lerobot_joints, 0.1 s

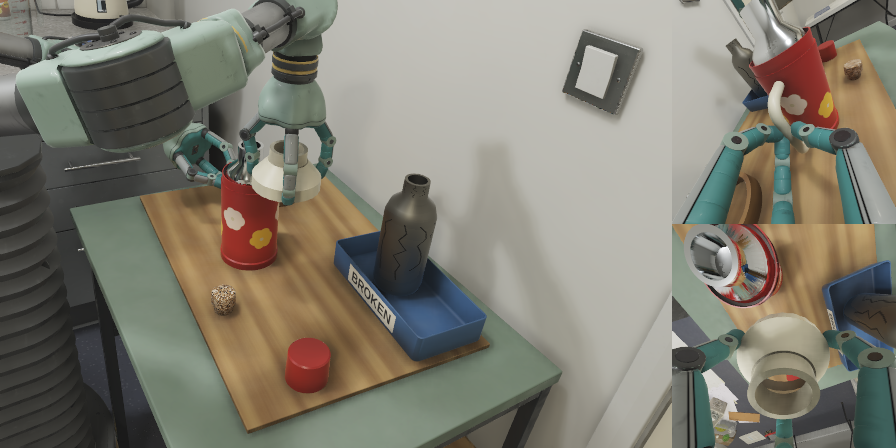R joints 124 57 -113 92 -112 117 -127, 486 -390 222, 0 0 -100, 50 -87 0, 93, tips 0 -56 146, 47 28 147, -45 26 147. L joints 66 20 -85 105 42 -25 129, 498 -178 107, 30 -91 -27, -95 -31 0, 6, tips 0 17 146, 7 -5 144, -5 -5 143. Torso joints 310. Base. Camera 83 -1006 622, 53 65 -54, 81 -57 11
{"right_j1.pos": 123.7, "right_j2.pos": 57.1, "right_j3.pos": -113.3, "right_j4.pos": 91.8, "right_j5.pos": -111.6, "right_j6.pos": 116.8, "right_j7.pos": -127.0, "right_grip.pos": 65, "right_thumb_x.pos": 0.0, "right_thumb_y.pos": -56.0, "right_thumb_z.pos": 146.4, "right_index_x.pos": 47.3, "right_index_y.pos": 28.2, "right_index_z.pos": 146.6, "right_middle_x.pos": -44.6, "right_middle_y.pos": 26.2, "right_middle_z.pos": 146.6, "left_j1.pos": 66.2, "left_j2.pos": 19.9, "left_j3.pos": -84.8, "left_j4.pos": 105.0, "left_j5.pos": 42.0, "left_j6.pos": -25.1, "left_j7.pos": 129.4, "left_grip.pos": 4, "left_thumb_x.pos": 0.0, "left_thumb_y.pos": 17.0, "left_thumb_z.pos": 145.6, "left_index_x.pos": 6.7, "left_index_y.pos": -5.1, "left_index_z.pos": 144.0, "left_middle_x.pos": -4.6, "left_middle_y.pos": -5.1, "left_middle_z.pos": 143.2, "t1.pos": 309.5, "forward.pos": 0.0, "left.pos": 0.0, "turn_left.pos": 0.0}

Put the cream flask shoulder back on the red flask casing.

{"right_j1.pos": 125.8, "right_j2.pos": 50.8, "right_j3.pos": -110.7, "right_j4.pos": 93.0, "right_j5.pos": -108.4, "right_j6.pos": 119.3, "right_j7.pos": -128.3, "right_grip.pos": 55, "right_thumb_x.pos": 0.0, "right_thumb_y.pos": -32.7, "right_thumb_z.pos": 143.5, "right_index_x.pos": 17.4, "right_index_y.pos": 9.9, "right_index_z.pos": 140.5, "right_middle_x.pos": -15.3, "right_middle_y.pos": 9.2, "right_middle_z.pos": 139.8, "left_j1.pos": 66.3, "left_j2.pos": 19.8, "left_j3.pos": -85.0, "left_j4.pos": 105.0, "left_j5.pos": 42.0, "left_j6.pos": -25.1, "left_j7.pos": 129.3, "left_grip.pos": 7, "left_thumb_x.pos": -2.0, "left_thumb_y.pos": -6.1, "left_thumb_z.pos": 131.5, "left_index_x.pos": -1.4, "left_index_y.pos": 16.4, "left_index_z.pos": 133.0, "left_middle_x.pos": 14.3, "left_middle_y.pos": 6.9, "left_middle_z.pos": 127.2, "t1.pos": 309.5, "forward.pos": 0.0, "left.pos": -0.1, "turn_left.pos": 0.0}
